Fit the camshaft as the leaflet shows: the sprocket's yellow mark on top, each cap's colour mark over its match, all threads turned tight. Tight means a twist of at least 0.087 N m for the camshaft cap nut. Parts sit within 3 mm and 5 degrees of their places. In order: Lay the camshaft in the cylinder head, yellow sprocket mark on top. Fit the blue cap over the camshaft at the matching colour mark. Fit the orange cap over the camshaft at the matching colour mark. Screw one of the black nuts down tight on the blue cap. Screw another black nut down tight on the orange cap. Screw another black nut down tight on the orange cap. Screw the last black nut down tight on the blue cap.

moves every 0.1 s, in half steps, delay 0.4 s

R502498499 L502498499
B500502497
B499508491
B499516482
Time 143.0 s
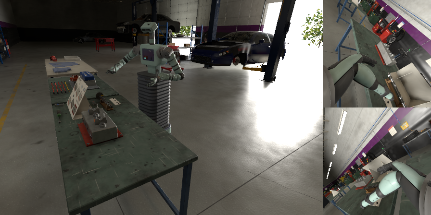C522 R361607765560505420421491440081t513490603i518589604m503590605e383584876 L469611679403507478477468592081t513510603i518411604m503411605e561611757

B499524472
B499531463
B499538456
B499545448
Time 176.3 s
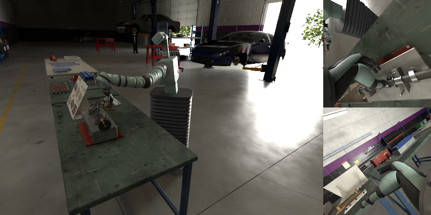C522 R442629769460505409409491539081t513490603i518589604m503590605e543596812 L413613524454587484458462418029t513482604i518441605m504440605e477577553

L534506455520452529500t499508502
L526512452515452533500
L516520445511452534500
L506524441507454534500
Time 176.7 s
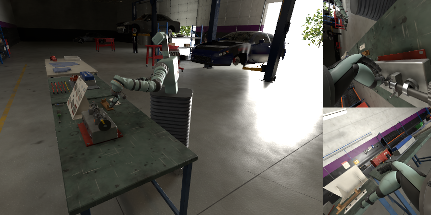C522 R442629769460505409409491539081t513490603i518589604m503590605e543596812 L423611519445582483497478402020t513475603i518444605m504442605e494583550

L497526446503462528500
L490524455500472521500
L490514474499484511500
L495504491
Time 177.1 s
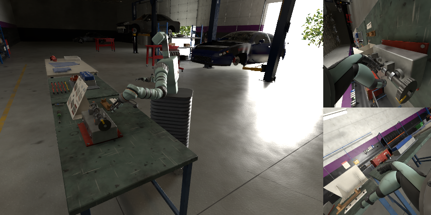C522 R442629769460505409409491539081t513490603i518589604m503590605e543596812 L428615507434569470536493407028t513481605i518441605m504440605e503596553

L499500498
hold
hold
hold
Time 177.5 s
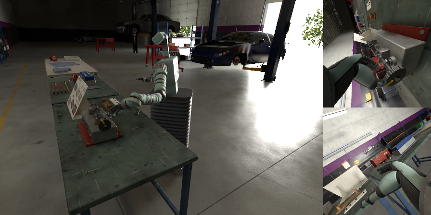C522 R442629768460506409409491539081t513490603i518589604m503590605e543596812 L426619498432561458553500415028t513481605i518441605m504440605e502603556

hold
L500496500
L498496501
hold
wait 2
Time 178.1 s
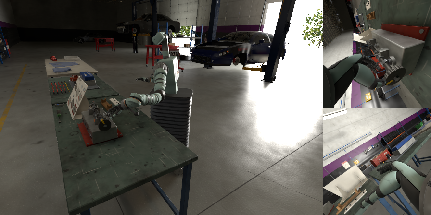C522 R442629769460505409409491539081t513490603i518589604m503590605e543596812 L426619498433561458553500415028t513481605i518441605m504440605e501603556

L494504496
L484514488
L481518485501498502500
L481516487
L489506493
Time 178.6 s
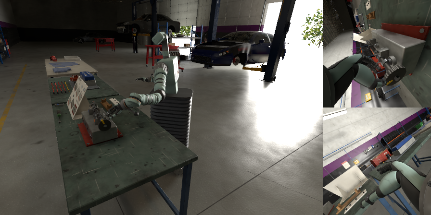C522 R442629769460505409409491539081t513490603i518589604m503590605e543596812 L425619498433561458552500415028t513481605i518441605m504440605e501603556

L499498498
hold
hold
hold
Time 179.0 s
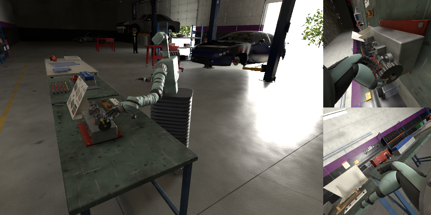C522 R442629769460506409409491539081t513490603i518589604m503590605e543596812 L421624495432560458553501415028t513481605i518441605m504440605e494601556

hold
Lt500494500i500504500m500505500
hold
Lt500494500i500504500m500505500
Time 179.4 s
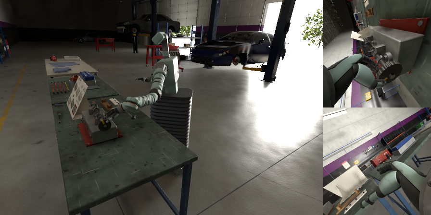C522 R442629769460505409409491539081t513490603i518589604m503590605e543596812 L421624494432560458553500415028t513481605i518441605m504440605e494601556

Lt500495500i500504500m500505500
Lt500495500i500504500m500505500
Lt500495500i500504500m500505500
Lt500501500i500504500m500505500
Lt500501499i500504500m500505500
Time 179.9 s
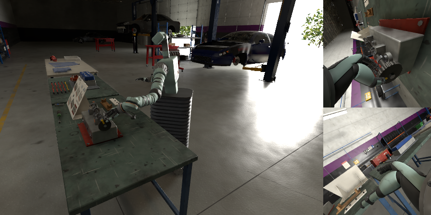C522 R442629769460505409409491539081t513490603i518589604m503590605e543596812 L421624494432560458553500415017t513475605i518445605m504445605e494601556

Li500504500m499500500
Li500505500
Li500502500m500501499
Lt502484495i499509496m501507497
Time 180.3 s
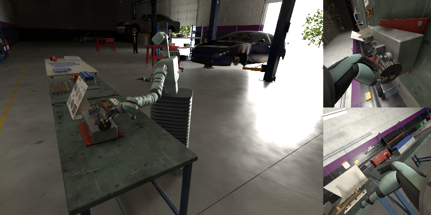C522 R442629769460505409409491539081t513490603i518589604m503590605e543596812 L421624494432560458553500415011t513474605i518450605m504451606e494601556

Lt504470487i499518491m501511495
Lt505462479i499524486m501514493
Lt505464479
Lt505464479i500524486m499514493
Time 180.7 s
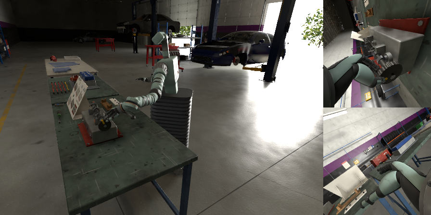C522 R442629769460505409409491539081t513490603i518589604m503590605e543596812 L421624495432560458553500415010t513474604i518452606m503452605e494601556

hold
hold
hold
L505498503499500503500
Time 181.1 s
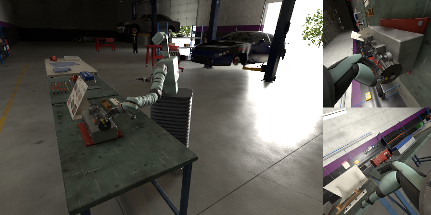C522 R442629769460505409409491539081t513490603i518589604m503590605e543596812 L421624494432560458553500415006t513472604i517454605m507453605e494601556

L508500504496500506500
L510502505494500508500
L511504507495500510500
L510506505494498508500
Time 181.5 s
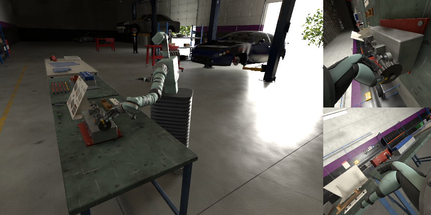C522 R442629769460505409409491539081t513490603i518589604m503590605e543596812 L421624495432560458553500415006t513472604i518454605m502453605e494601556

L509506503496498508500
hold
L504504499500500500500
hold
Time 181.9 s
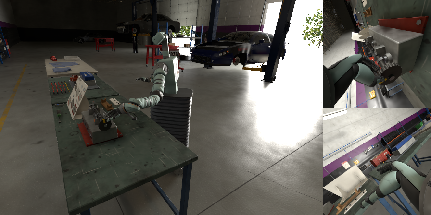C522 R442629769460505409409491539081t513490603i518589604m503590605e543596812 L422624496428554455553500415006t512472604i518454605m502453605e497605557

hold
L502498499500500500500
hold
hold
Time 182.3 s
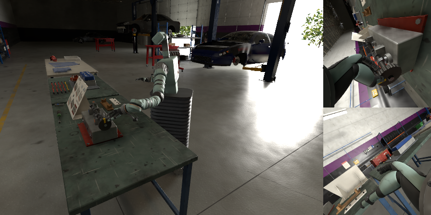C522 R442629769460505409409491540081t513490603i518589604m503590605e543596812 L423624496427551454553500415005t511472604i518454605m502453605e498608559

hold
L502496499500500500500
hold
hold
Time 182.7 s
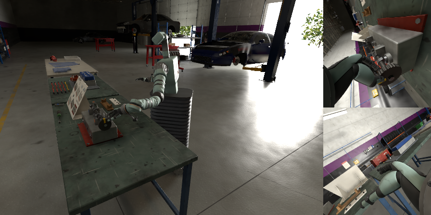C522 R442629769460505409409491539081t513490603i518589604m503590605e543596812 L423624496427550454553500415006t511472604i518454605m502453605e498608559

hold
hold
L503500501t503480492i499513494m501507496
L504504501t500499500i500501500m500501500
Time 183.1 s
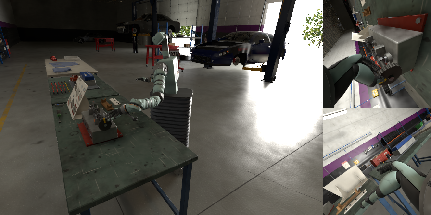C522 R442629769460505409409491539081t513490603i518589604m503590605e543596812 L423624496427550454553500415006t512472604i518454605m502453605e498608559

L504506499501500497500t500501500i500499500m500499500
Lt501501500i500499500m500499500
Lt501501499i500498499m500498499
Lt501502500i500498500m500498500
Lt501507500i500491500m500490500
L503496501i500490500m501490500
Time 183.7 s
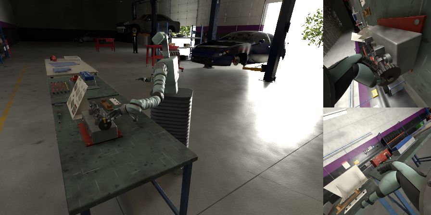C522 R442629769460505409409491540081t513490603i518589604m503590605e543596812 L423625496427551454553500415010t511474604i518452605m502451605e498608559

Lt501504500i500493500m501494500
Li500498500
Lm501500500
hold
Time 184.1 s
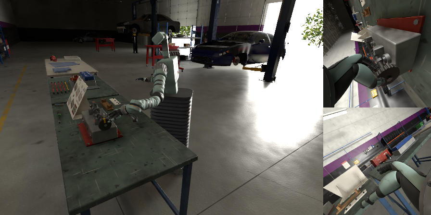C522 R442629769460505409409491539081t513490603i518589604m503590605e543596812 L423625496427551454553500415020t512478604i518446605m502445605e498608559

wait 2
L518484511t500506500i500493500m500494500
L534472527502500499500t500512500i500488500m500488500
L533468557507500496500t500516500i500484500m500484500
L519472586514500491500t500518500i500483500m500483500
L498480606523500486500t500518500i500482500m500482500
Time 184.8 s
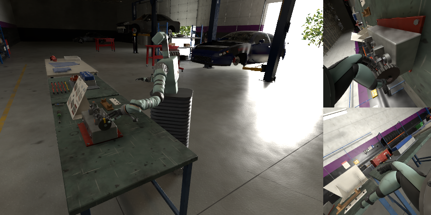C522 R442629769460505409409491539081t513490603i518589604m503590605e543596812 L423625496427551454553500415026t513480604i518442605m504441605e498608559

L482488615532502481500t500514499i500487499m500486500
L476492617536502480500i500493499
L476490617538500481500
L477488619538502481500
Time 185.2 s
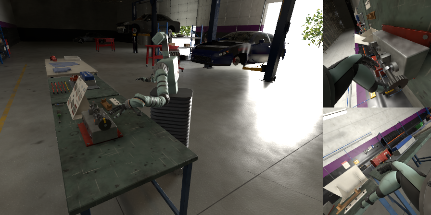C522 R442629769460505409409491539081t513490603i518589604m503590605e543596812 L429620508430557456554502416059t513496604i518424606m503425605e511613562

L480488620538502481500
L483488619539502483500
L485486618541502485500
L485486618541502485500e491498497
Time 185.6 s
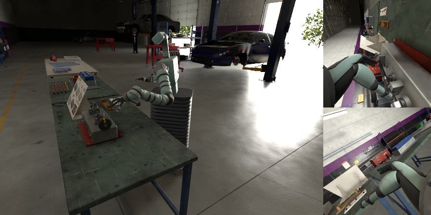C522 R442629769460505409409491540081t513490603i518589604m503590605e543596812 L424619533440575472556515419081t513510603i518411604m503411605e518612563

L487484617541500485500e487502498
L490486614544500486500e487506500
L494490607543502488500e487512504
L493496584535502491500e486518509
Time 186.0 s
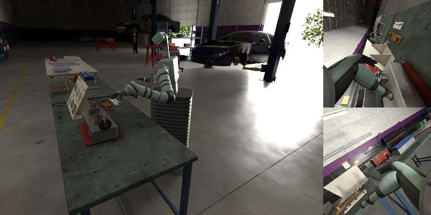C522 R442629769460505409409491540081t513490603i518589604m503590605e543596812 L421617560450587496559530425081t513510603i518411604m503411605e520609561

L493504557525500494500
L497504528514500498500
L501498508
L503496501
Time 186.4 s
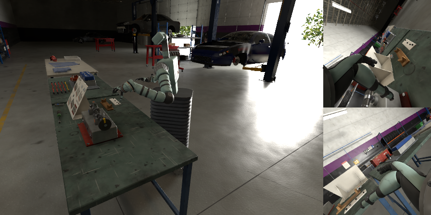C522 R442629769460505409409491540081t513490603i518589604m503590605e543596812 L418615586460589523563545437081t513510603i518411604m503411605e517610562

hold
hold
hold
hold
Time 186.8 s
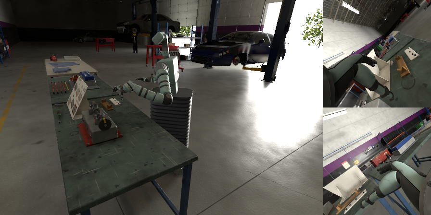C522 R442629769460505409409491539081t513490603i518589604m503590605e543596812 L417616594462587533564550442081t513510603i518411604m503411605e516613563

L501498497
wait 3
B499500500
B496502499
B492504497
B488506495
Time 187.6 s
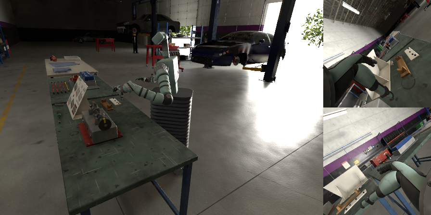C522 R442629769460505409409491539081t513490603i518589604m503590605e543596812 L417616593462586533564550442081t513510603i518411604m503411605e516613563

B484508494
B480511493
B477513491
B473514489
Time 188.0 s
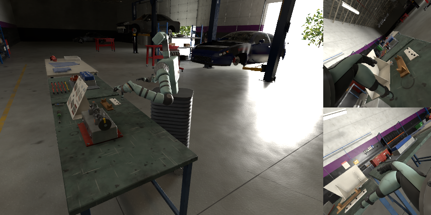C522 R445629768459505409409491540081t513490603i518589604m503590605e545596810 L419616593462587533564550442081t513510603i518411604m503411605e517613562

B469516488
B465518487
B462520485
B459522484
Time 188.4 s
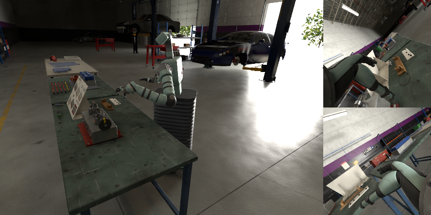C522 R455629763457505410410491542081t513490603i518589604m503590605e555596804 L425616589463586534563550440081t513510603i518411604m503411605e522613556

B456523483
B453525482
B450527481
B448528480
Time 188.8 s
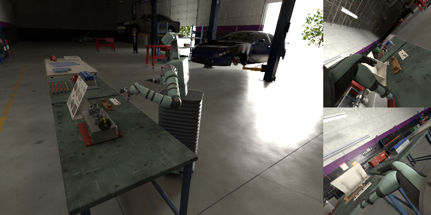C522 R473629755453505412412491546081t513490603i518589604m503590605e574596792 L435616582465587536560550438081t513510603i518411604m503411605e530613546

B446529479
B443530478
B441531478
B440532477
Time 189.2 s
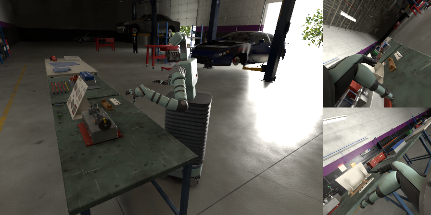C522 R495629742448505415415491551081t513490603i518589604m503590605e597596774 L447616571467587538556550434081t513510603i518411604m503411605e540613530

B439533476
B437534476
B436535475
B436535475
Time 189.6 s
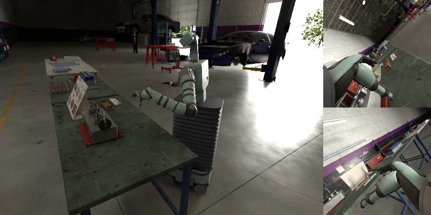C522 R521629725443505418418491557081t513490603i518589604m503590605e625596750 L462616558469587540552550431081t513510603i518411604m503411605e551613511

B435535475
B435535475
B435535475
B435535475
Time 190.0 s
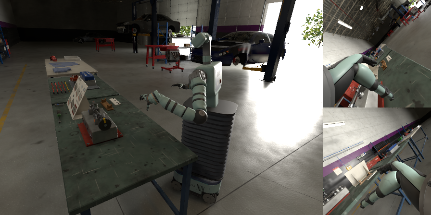C522 R549629704437505423423491563081t513490603i518589604m503590605e654596722 L477616542472586542546550427081t513510603i518411604m503411605e562613489

B436535475
B437534475
B438533476
B439533477
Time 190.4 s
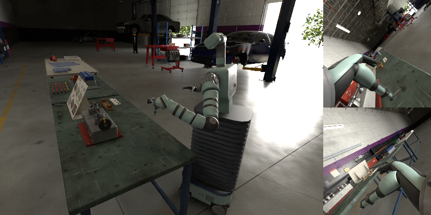C522 R575629681431505428428491569081t513490603i518589604m503590605e681596690 L491616525476586544540550424081t513510603i518411604m503411605e572613465

B440532477
B442531478
B444530479
B446529479
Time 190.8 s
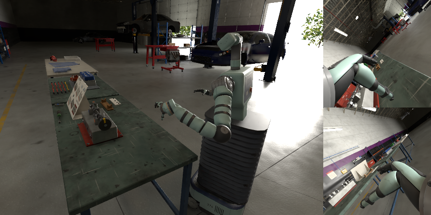C522 R599629656426505433433491574081t513490603i518589604m503590605e706596657 L504616507479586546534550421081t513510603i518411604m503411605e579613442

L500498500 B448528480
B451526481
B454524482
B457523483
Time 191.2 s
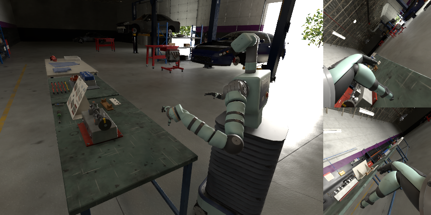C522 R619629632421505439438491578081t513490603i518589604m503590605e726596626 L514616490482586547529550419081t513510603i518411604m503411605e585613419

B460522485
B463519486
B466517487
B470516488
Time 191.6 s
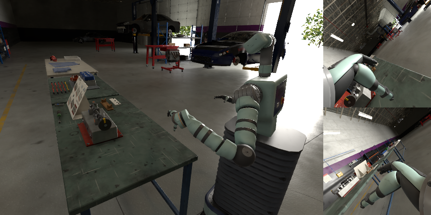C522 R635629611418505443443491582081t513490603i518589604m503590605e741596598 L521616475485586548524550417081t513510603i518411604m503411605e588613400

B474514490
B477512491
B481510493
B485508495
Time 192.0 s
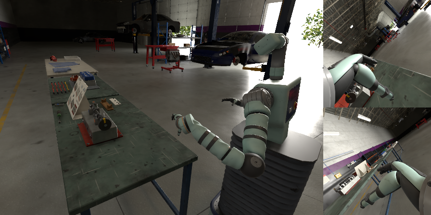C522 R645629595415505447447491584081t513490603i518589604m503590605e752596576 L526616464487586549521550416081t513510603i518411604m503411605e590613385

B489505496
B493503497
hold
hold
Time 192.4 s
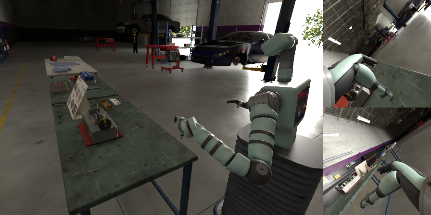C522 R651629585414505449449491585081t513490603i518589604m503590605e758596562 L529616457488586549519550416081t513510603i518411604m503411605e591613376

hold
hold
hold
hold
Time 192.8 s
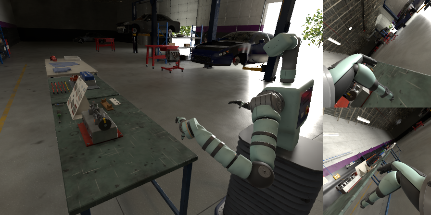C522 R653629582414505450449491586081t513490603i518589604m503590605e760596558 L530616455489586549518550416081t513510603i518411604m503411605e591613373

hold
B499503499
B497506497
B496509496
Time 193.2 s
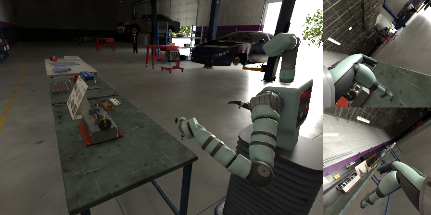C522 R653629583414505450449491586081t513490603i518589604m503590605e760596558 L530616456489586549518550415081t513510603i518411604m503411605e591613373

B495513494
B494517493
B492519492
B491522490
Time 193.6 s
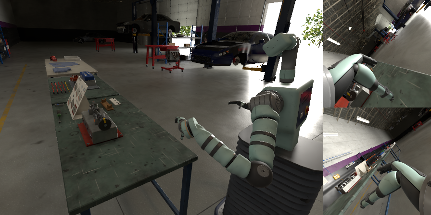C522 R653629582413505450450491586081t513490603i518589604m503590605e759596557 L529616455489587549517550415081t513510603i518411604m503411605e590613372

B490526488
B489529487
B487531486
B486534485
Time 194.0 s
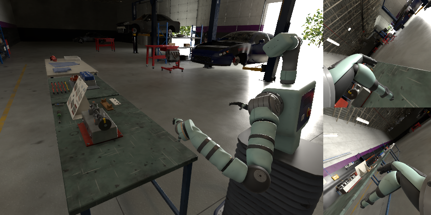C522 R652629574412505452452491587081t513490603i518589604m503590605e758596548 L525616451490587549516550415081t513510603i518411604m503411605e585613367

B485538484
B484541482
B484543481
B483545480
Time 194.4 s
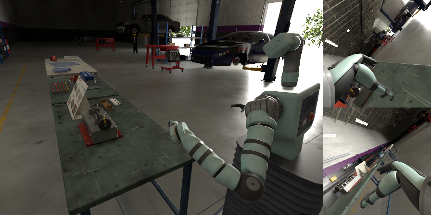C522 R650629562410505456455491589081t513490603i518589604m503590605e755596532 L518616444492587550512550414081t513510603i518411604m503411605e576613359

B481548479
B480551477
B480553476
B479555476
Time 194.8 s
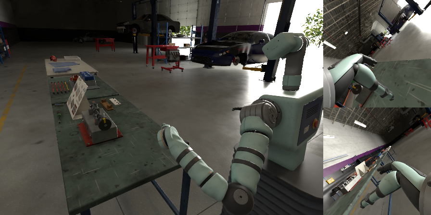C522 R647629546408505461461491591081t513490603i518589604m503590605e750596511 L509616435495586550507550414081t513510603i518411604m503411605e561613347

B478557475
B478559474
B477560473
B476562473
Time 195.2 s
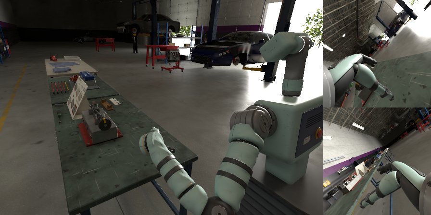C522 R642629525406505468467491594081t513490603i518589604m503590605e742596484 L496616425499586550501550414081t513510603i518411604m503411605e542613334

B476564472
B475565471
B475566471
B475568471
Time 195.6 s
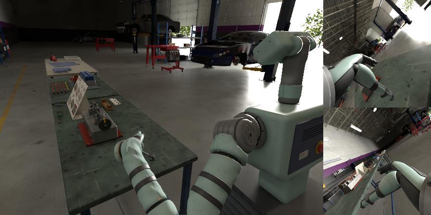C522 R634629502403505475475491596081t513490603i518589604m503590605e731596453 L480616414503587550494550414081t513510603i518411604m503411605e520613320

B474568470
B474569469
B474570469
B474570469
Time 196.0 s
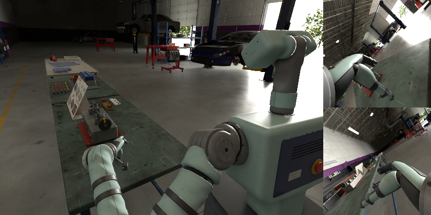C522 R623629478401505484484491598081t513490603i518589604m503590605e715596421 L462616404507586550486550415081t513510603i518411604m503411605e493613306

B474570469
B473570469
B473570470
B474570470
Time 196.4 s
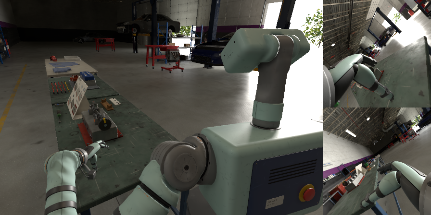C522 R609629453400505494493491599081t513490603i518589604m503590605e696596388 L441616395512586549478550416081t513510603i518411604m503411605e463613295

B474569469
B474568469
B474568470
B475567471
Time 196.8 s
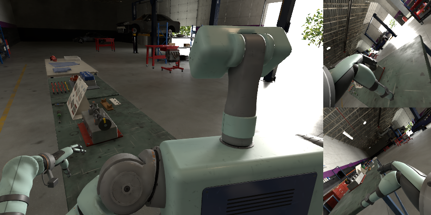C522 R592629430400505503502491600081t513490603i518589604m503590605e672596356 L420616387516586548470550419081t513510603i518411604m503411605e433613286

B475566471
B476565471
B476564472
B476562473
